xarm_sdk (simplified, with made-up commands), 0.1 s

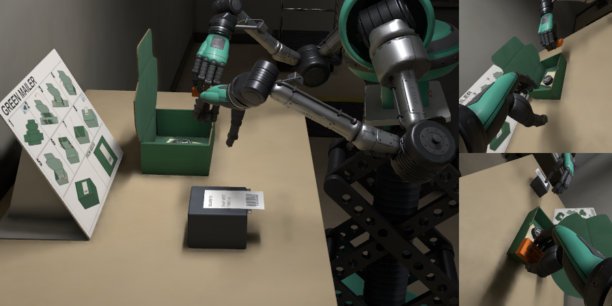R 462 0 912, 23 4 -97, -11 99 1, 37, tips 16 18 125, 21 70 125, 4 70 125, -12 69 121, -27 67 109. L 374 319 930, 23 -25 -94, -63 70 -34, 67, tips 15 -6 124, 21 -87 126, 4 -87 126, -13 -88 122, -27 -90 109. Base. Camera 115 1658 1446, 16 -91 -39, -98 -18 2
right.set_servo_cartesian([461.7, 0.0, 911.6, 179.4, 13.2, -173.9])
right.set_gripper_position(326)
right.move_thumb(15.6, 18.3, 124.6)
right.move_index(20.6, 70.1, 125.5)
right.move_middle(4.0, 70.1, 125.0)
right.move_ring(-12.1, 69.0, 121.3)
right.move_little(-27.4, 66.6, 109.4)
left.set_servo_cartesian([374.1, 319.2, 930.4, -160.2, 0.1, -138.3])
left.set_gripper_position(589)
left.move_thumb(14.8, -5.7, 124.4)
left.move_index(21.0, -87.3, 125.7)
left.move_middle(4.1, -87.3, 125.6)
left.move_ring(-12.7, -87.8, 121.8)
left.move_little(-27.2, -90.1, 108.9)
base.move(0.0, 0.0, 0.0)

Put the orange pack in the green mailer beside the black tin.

right.set_servo_cartesian([460.9, 0.1, 912.6, 179.5, 13.3, -173.9])
right.set_gripper_position(196)
right.move_thumb(16.1, 35.4, 121.6)
right.move_index(20.3, 59.5, 123.0)
right.move_middle(4.1, 66.5, 124.0)
right.move_ring(-12.3, 66.8, 120.9)
left.set_servo_cartesian([373.4, 319.4, 930.7, -160.1, 0.2, -138.2])
left.move_thumb(14.9, -5.8, 124.4)
left.move_index(20.9, -87.4, 125.7)
left.move_middle(4.1, -87.2, 125.6)
left.move_ring(-12.6, -87.5, 121.8)
left.move_little(-27.3, -90.1, 109.2)
base.move(1.0, 1.8, -1.1)
